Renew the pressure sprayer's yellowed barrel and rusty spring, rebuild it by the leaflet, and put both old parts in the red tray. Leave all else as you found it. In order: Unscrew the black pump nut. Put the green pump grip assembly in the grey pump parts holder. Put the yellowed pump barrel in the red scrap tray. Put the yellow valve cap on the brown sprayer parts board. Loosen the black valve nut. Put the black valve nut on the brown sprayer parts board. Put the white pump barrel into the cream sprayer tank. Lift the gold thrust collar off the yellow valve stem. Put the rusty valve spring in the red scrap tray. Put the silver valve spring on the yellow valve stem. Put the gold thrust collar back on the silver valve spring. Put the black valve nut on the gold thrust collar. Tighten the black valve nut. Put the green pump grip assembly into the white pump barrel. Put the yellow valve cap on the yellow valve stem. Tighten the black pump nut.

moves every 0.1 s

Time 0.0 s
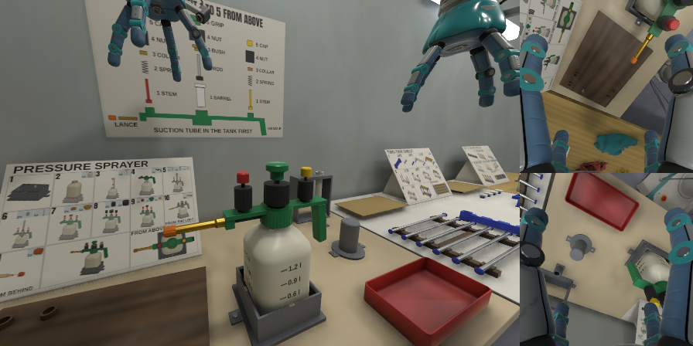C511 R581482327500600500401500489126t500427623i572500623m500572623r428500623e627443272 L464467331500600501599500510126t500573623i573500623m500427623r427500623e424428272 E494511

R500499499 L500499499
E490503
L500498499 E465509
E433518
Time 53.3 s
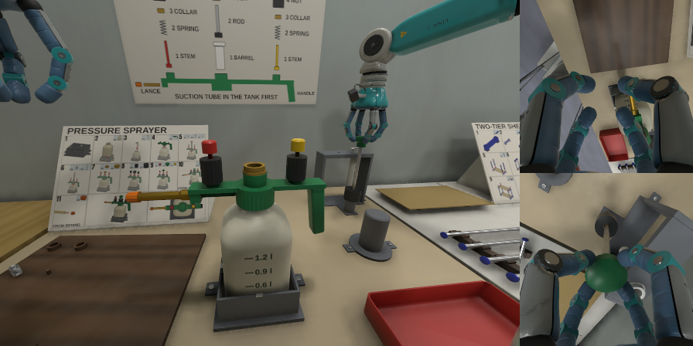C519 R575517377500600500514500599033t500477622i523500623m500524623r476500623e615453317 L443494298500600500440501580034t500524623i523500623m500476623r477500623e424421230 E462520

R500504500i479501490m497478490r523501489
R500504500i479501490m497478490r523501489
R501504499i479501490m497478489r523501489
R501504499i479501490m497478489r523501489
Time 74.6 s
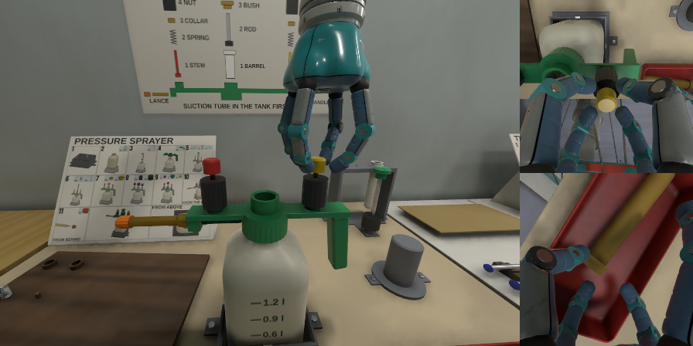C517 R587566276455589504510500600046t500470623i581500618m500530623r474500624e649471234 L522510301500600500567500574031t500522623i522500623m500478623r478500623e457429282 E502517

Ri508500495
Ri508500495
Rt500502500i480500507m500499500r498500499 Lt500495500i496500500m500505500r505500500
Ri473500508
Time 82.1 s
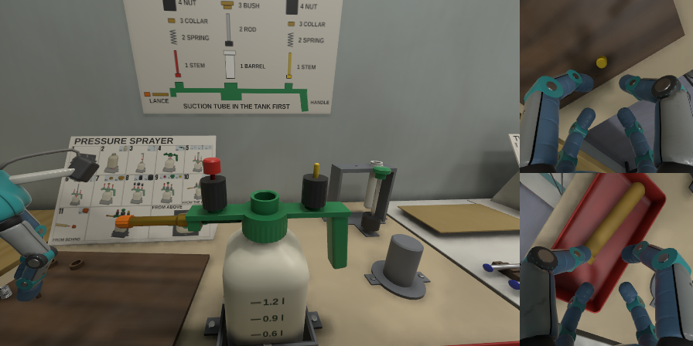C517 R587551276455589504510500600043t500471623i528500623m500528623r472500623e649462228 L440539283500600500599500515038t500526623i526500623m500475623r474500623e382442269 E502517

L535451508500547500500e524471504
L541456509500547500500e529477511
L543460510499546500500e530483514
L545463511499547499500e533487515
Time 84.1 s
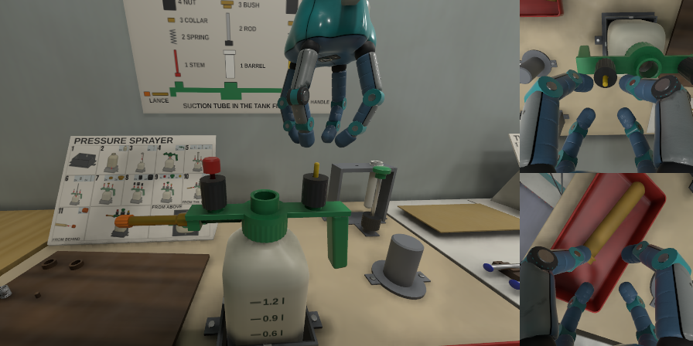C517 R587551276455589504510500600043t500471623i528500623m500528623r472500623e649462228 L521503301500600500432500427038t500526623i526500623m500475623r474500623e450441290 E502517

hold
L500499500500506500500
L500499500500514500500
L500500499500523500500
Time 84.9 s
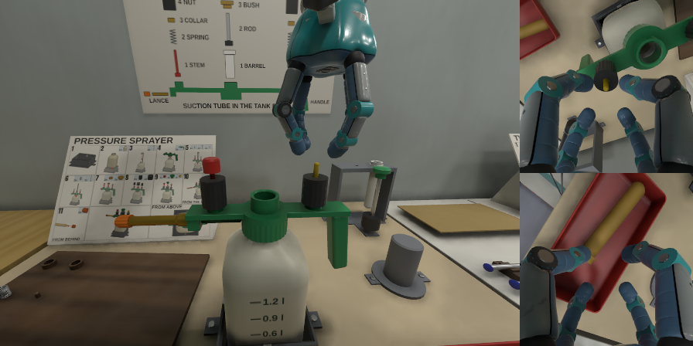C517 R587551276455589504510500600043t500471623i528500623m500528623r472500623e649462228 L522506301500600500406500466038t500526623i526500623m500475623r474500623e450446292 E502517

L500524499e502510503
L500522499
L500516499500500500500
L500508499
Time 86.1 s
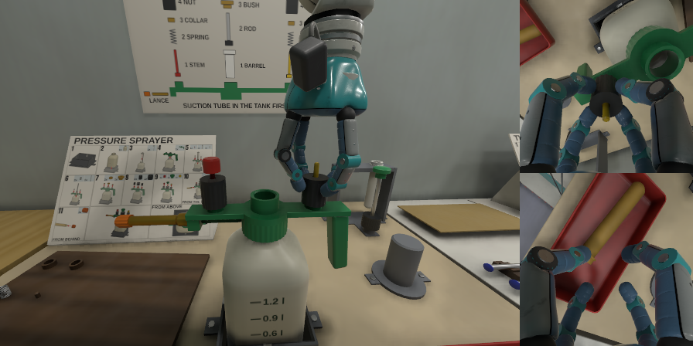C517 R587551276455589504510500600043t500471623i528500623m500528623r472500623e649461228 L522516301500600500406500466028t500521624i522500623m500479623r480500623e451450293 E502517

L500498499500482500500t500501499i501500500m500504500r501500499
L500499499501472500500t500497499i498500499m500501499r502500499
L500499499501463500500t500491497i491500496m500507497r510500496
L500498499500456500500t500487495i485500494m500512494r515500493e503489496
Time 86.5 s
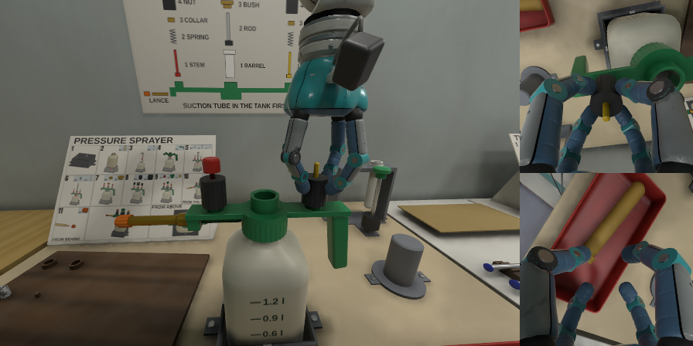C517 R587551276455589504510500600043t500471623i528500623m500528623r472500623e649461228 L522516301500600500426500433026t500520623i521500623m500481623r481500623e451448292 E502517

L500498499500450500500m500513494r515500493
L501498499500447500500t500488495i484500493m500514494r515500493
L501498499500447500500t500487494i483500492m500516492r517500491
L501498499500447500500t500486494i482500491m500518491r520500490
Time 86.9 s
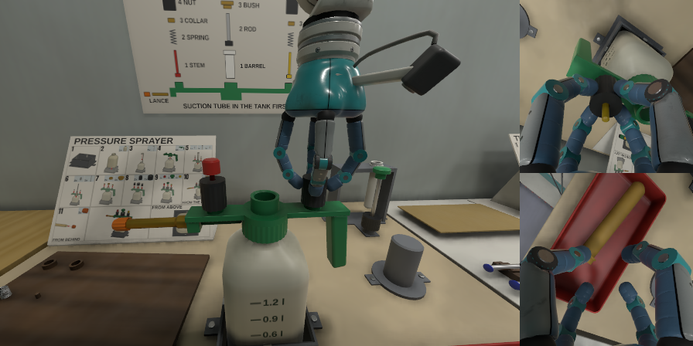C517 R587551276455589504510500600043t500471623i528500623m500528623r472500623e649462228 L521517301500600500491500400024t500519623i520500622m500481622r482500623e452444291 E502517

L501498499501447500500e506487493
L501498499501447500500
L501498499500447500500
L501498500500448500500
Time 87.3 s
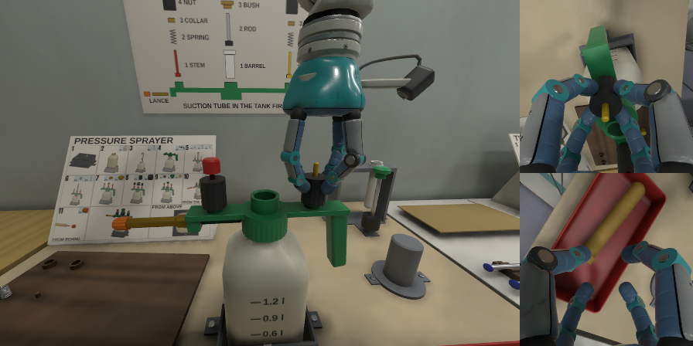C517 R587551276455589504510500600043t500471623i528500623m500528623r472500623e649462228 L521516301500600500556500417024t500519623i520500622m500481623r482500623e454439288 E502517

L501497500501448500500e508486491
L501497500501448500500
L501497500501448500500
L500497500500447500500e509486489
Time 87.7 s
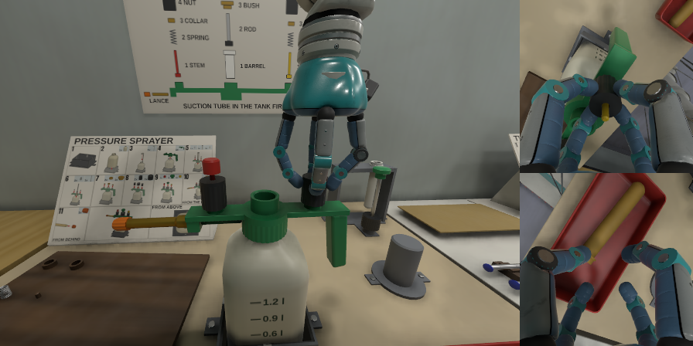C517 R587551276455589504510500600043t500471623i528500623m500528623r472500623e649462228 L522516301500600500599500489024t500518623i520500622m500481623r482500623e457434284 E502517

L500497500500447500500
L500497500501448501500
L500497500501448501500
L500497500500447500500
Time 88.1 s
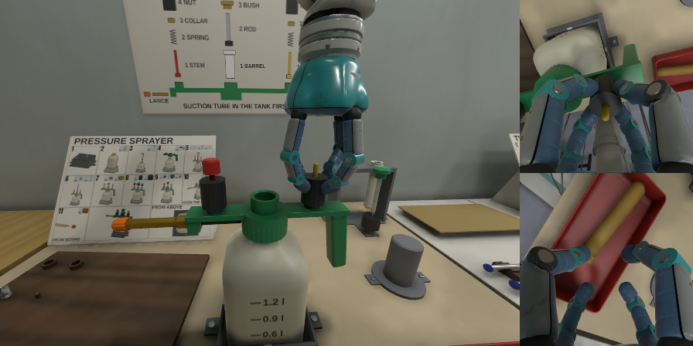C517 R587551276455589504510500600043t500471623i528500623m500528623r472500623e649462228 L522517301500600500579500562024t500519623i520500622m500481623r482500623e462428279 E502517

L500497500500448500500e512488485
L500497500501448500500e511490487
L500497500501447501500e506495493
L500497499500447500500e503498497
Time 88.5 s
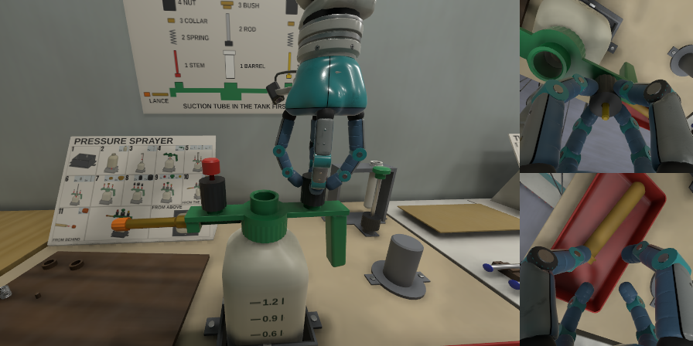C517 R587551276455589504510500600043t500471623i528500623m500528623r472500623e649462228 L522517301500600500513500599024t500519623i520500622m500481623r482500623e465425275 E502517

L499497499500452500500e500499499
L500497499500469500500
hold
hold
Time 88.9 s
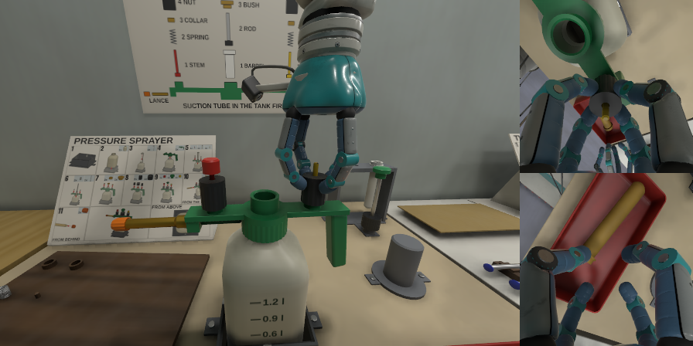C517 R587551276455589504510500600043t500471623i528500623m500528623r472500623e649462228 L522516301500600500467500594024t500519623i520500622m500481623r482500623e466424274 E502517

hold
L500499499500500500500
hold
hold
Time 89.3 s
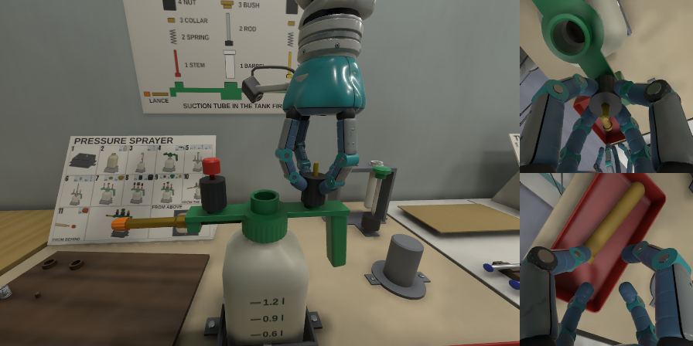C517 R587551276455589504510500600043t500471623i528500623m500528623r472500623e649462228 L522517301501600500467500594024t500519623i520500622m500481623r483500623e466425274 E502517

hold
L500498499500502500500t500492496i489500495m500512494r512500494
L500497499500506500500t500499499i498500499m500502499r502500499
L499497499500519500500t500501500i501500500m500499500r499500500
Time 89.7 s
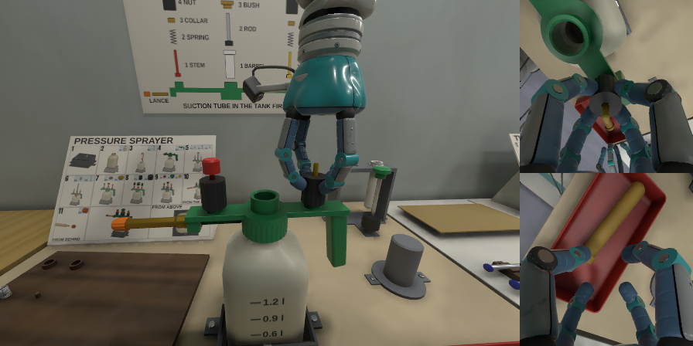C517 R587551276455589504510500600043t500471623i528500623m500528623r472500623e649462228 L522516301501600500469500595025t500519623i520500623m500481623r482500623e465425275 E502517

L499498499500533500500t500502500i502500500m500498500r498500500
L499498499500545500500t500503500i503500500m500497500r497500500
L500499499500552500500t500504500i504500500m500496500r497500500
L500499499500555501500i502500500m500497500r496500500
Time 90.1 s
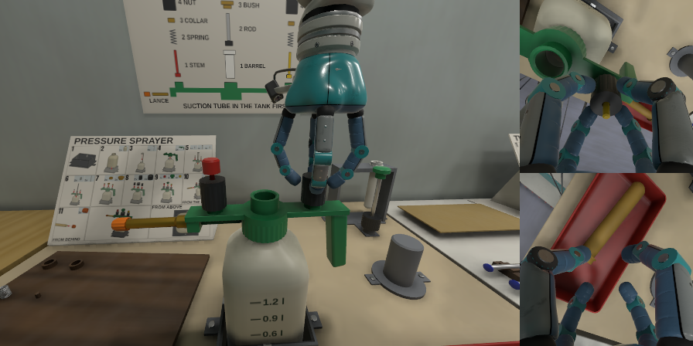C517 R587551276455589504510500600043t500471623i528500623m500528623r472500623e649462228 L522516301501600500531500595032t500523623i524500623m500477623r478500623e461428280 E502517

L500499499500555500500
L500499499500555500500
L499500499500556500500e492513510
L500499499499555500500
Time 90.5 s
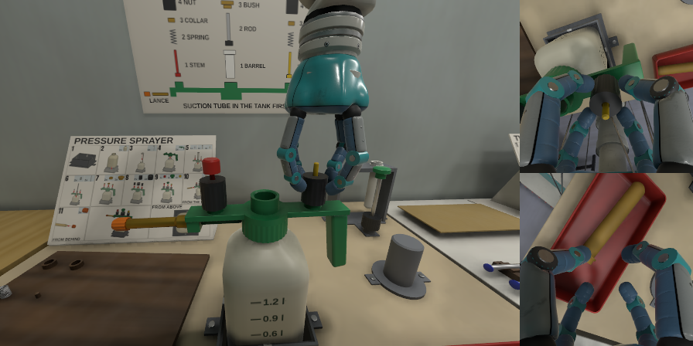C517 R587551276455589504510500600043t500471623i528500623m500528623r472500623e649462228 L522516301500600500591500542036t500525624i525500623m500476623r476500623e457434285 E502517

L500499499499555500500
L500499500500555500500
L499499500500555500500m500499500e495511507
L500499499500556500500
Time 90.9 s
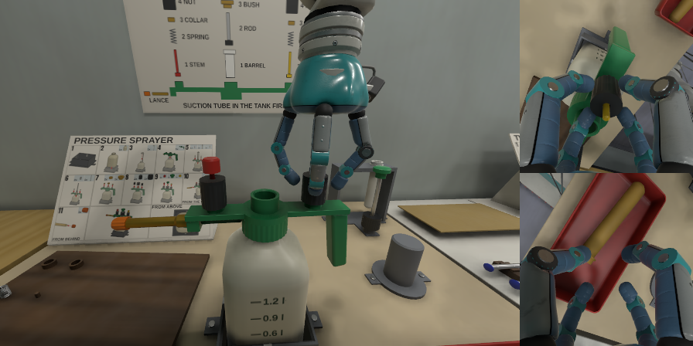C517 R587551276455589504510500600043t500471623i528500623m500528623r472500623e649461227 L522516301500600500593500463036t500525624i525500623m500475623r475500623e454440288 E502517

L500499499500556499500
L500499499499555500500
L500499499499555500500
L500499499500555500500e498509504
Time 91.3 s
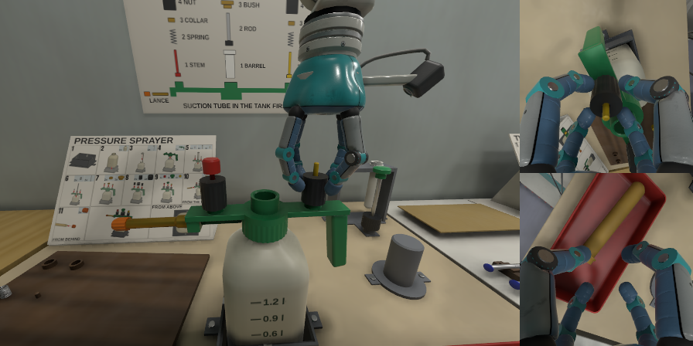C517 R587551276455589504510500600043t500471623i528500623m500528623r472500623e649462228 L522516301500600500536500407037t500525624i525500623m500475623r475500623e452446291 E502517

L500499499500555500500
L500499499500556500500
L500499499499556500500
L500499499499555500500
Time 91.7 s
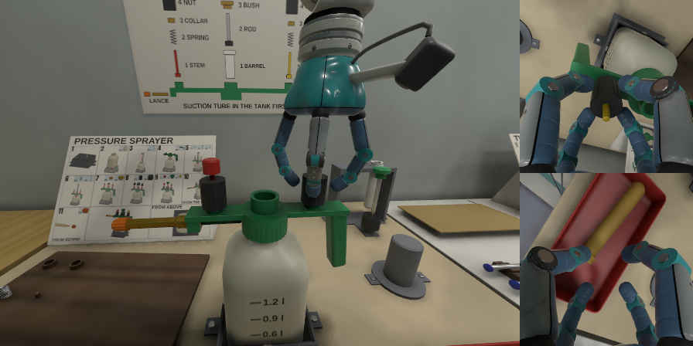C517 R587551276455589504510500600043t500471623i528500623m500528623r472500623e649462228 L522516301500600500456500410037t500525624i525500623m500475623r475500623e451450293 E502517

L500499499500551500500e498507502
L500499499500533500500
hold
hold
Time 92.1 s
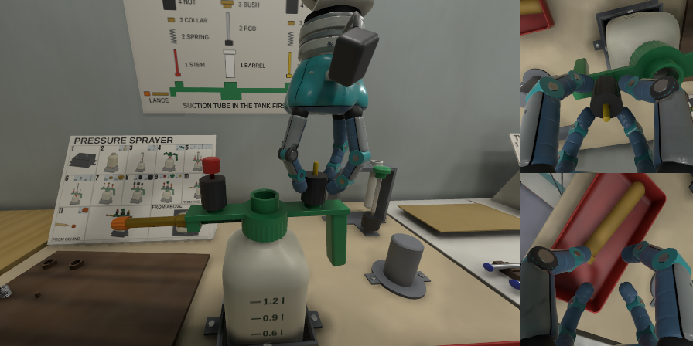C517 R587551276455589504510500600043t500471623i528500623m500528623r472500623e649461228 L522516301500600500419500441037t500525624i525500623m500475623r475500623e450452294 E502517

L500499499500500500500
hold
Lt500495499i497500500m500504500r505500499
L500498499500499500500t500494499i496500500m500505500
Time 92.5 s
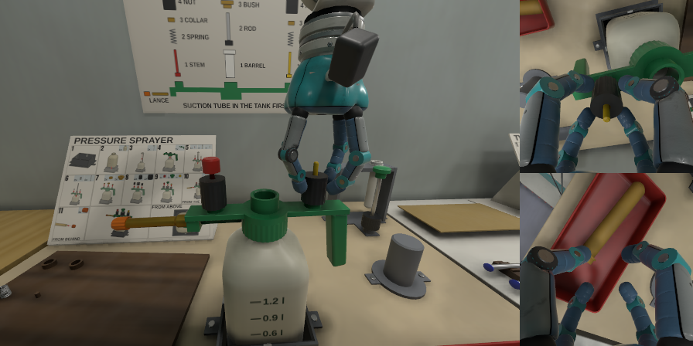C517 R587551276455589504510500600043t500471623i528500623m500528623r472500623e649461228 L522516301500600500419500441035t500524623i524500623m500475623r476500623e450452294 E502517

L500498499500497500500t500494500i496500500r505500500
L500498500500492500500t500496500i496500500m500505500r505500500
L500499500500486500500t500501500i496500500m500505500r499500500
L500499499500470500500i496500501m500500499
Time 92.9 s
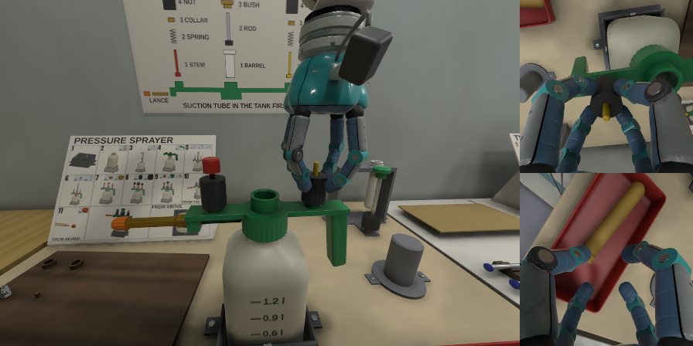C517 R587551276455589504510500600043t500471623i528500623m500528623r472500623e649461228 L522516301500600500426500433027t500520624i520500623m500480624r479500624e450451294 E502517

L500499499501454500500t500495498i496500498m500505497r507500497
L499499499501447500500t500489496i489500494m500512494r515500494e502487496
L499498500501445500500t500488496i487500493m500515494r517500493
L500498500500444500500t500490496m500515494
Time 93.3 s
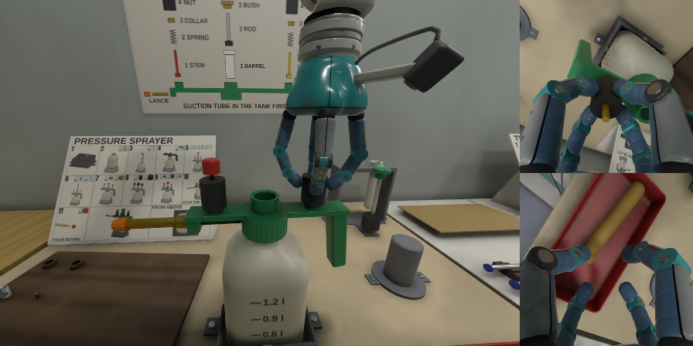C517 R587551276455589504510500600043t500471623i528500623m500528623r472500623e649462228 L522516301500600500480500402025t500518623i519500623m500480623r480500623e451447292 E502517

L500498500500444500500t500489495i485500493m500517493r517500493
L500498499500445500500t500488494i484500492m500517492r518500492
L500498499501445500500
L499498499501445500500e505486493
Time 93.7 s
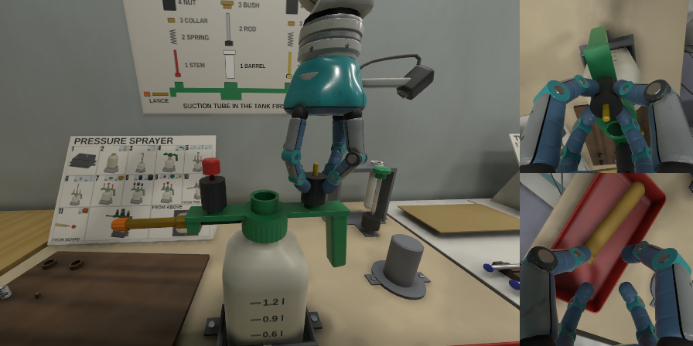C517 R587551276455589504510500600043t500471623i528500623m500528623r472500623e649462228 L522516301500600500558500419024t500518623i519500623m500481623r481500623e452444290 E502517

L499498499500445500500
L500498499500445500500
L500498499500445501500t500487493i483500491m501519490r519500490
L500498499500444501500t500486493i482499491m501520490r520499490e508485490
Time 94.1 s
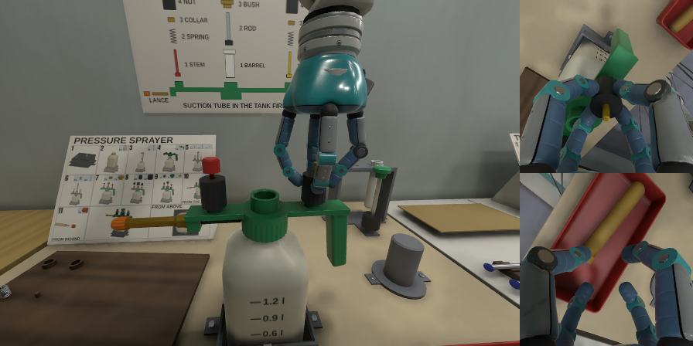C517 R587551276455589504510500600043t500471623i528500623m500528623r472500623e649461227 L522516301500600499600500496024t500518623i519500623m500481623r481500623e455438287 E502517

L500497499501445500500m501520490
L500497499501445500500i482499491m501520490r520499490
L500497499500445500500
L500497499500445500500i482499491m501520490r520499490
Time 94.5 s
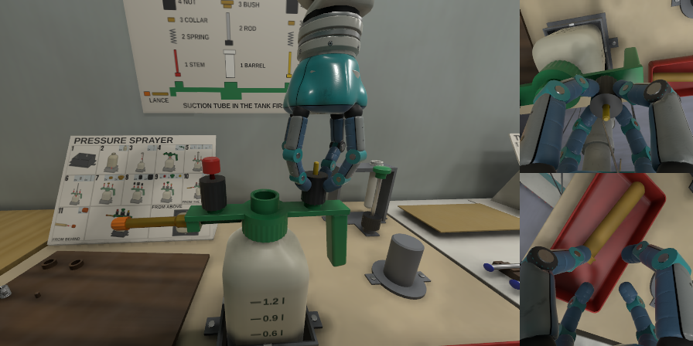C517 R587551276455589504510500600043t500471623i528500623m500528623r472500623e649461227 L522516301500600499571500570024t500518623i519500623m500481623r481500623e458432283 E502517

L500497498501445501500i482499491m501520490r520499490
L500497498501445501500i482499491m501520489r520499489e514485485
L500497499500445500500i482499491m502520490r520499490
L500497499500445500500i482499491m502520490r520499490
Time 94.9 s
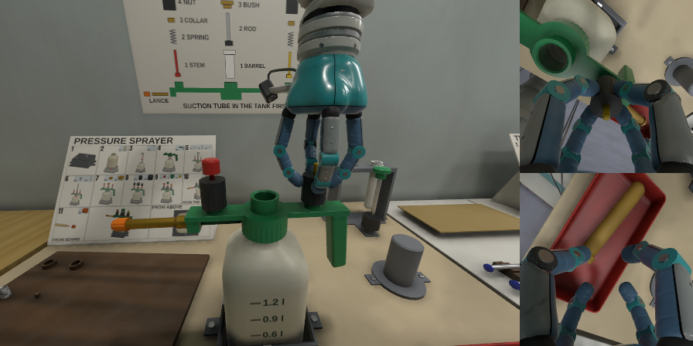C517 R587551276455589504510500600043t500471623i528500623m500528623r472500623e649462228 L521516301500600500498500600024t500518623i519500623m500481623r481500623e463427278 E502517

L501497499500445500500i482499491m502520490r520499490
L501497499500445500500i483499491m502520489r520499489e508494491
L501497499500445500500i482499491m502520490r520499490e502498497
L501497499500445500500i482499491m502520490r520499490e500500499
